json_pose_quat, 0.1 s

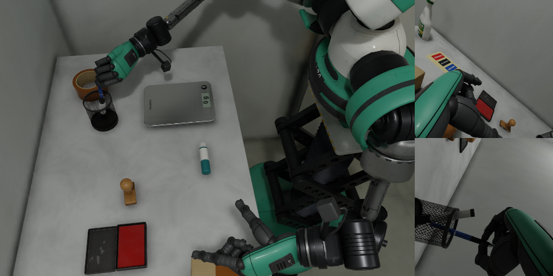R 701 -113 161, 93 -2 -36, 9 98 17, 0, tips 18 35 106, 19 54 108, 6 44 66, -10 42 59, -22 41 53. L 426 386 256, 60 -71 -37, -74 -67 9, 72, tips 15 12 123, 15 -106 124, 6 -43 74, -10 -40 66, -21 -39 60. Camera 476 602 841, -7 -58 -81, -99 11 1
{"right": {"position": [0.701, -0.113, 0.161], "rotation": [0.562, 0.087, 0.821, 0.046], "gripper": 0.000, "thumb": [0.018, 0.035, 0.106], "index": [0.019, 0.054, 0.108], "middle": [0.006, 0.044, 0.066], "ring": [-0.010, 0.042, 0.059], "little": [-0.022, 0.041, 0.053]}, "left": {"position": [0.426, 0.386, 0.256], "rotation": [0.260, 0.768, -0.311, 0.495], "gripper": 0.072, "thumb": [0.015, 0.012, 0.123], "index": [0.015, -0.106, 0.124], "middle": [0.006, -0.043, 0.074], "ring": [-0.010, -0.040, 0.066], "little": [-0.021, -0.039, 0.060]}}

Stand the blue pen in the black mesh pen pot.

{"right": {"position": [0.699, -0.113, 0.134], "rotation": [0.568, 0.092, 0.817, 0.050], "thumb": [0.019, 0.039, 0.105], "index": [0.020, 0.050, 0.106], "middle": [0.006, 0.044, 0.065], "ring": [-0.010, 0.042, 0.058]}, "left": {"position": [0.425, 0.386, 0.257], "index": [0.016, -0.106, 0.124]}}
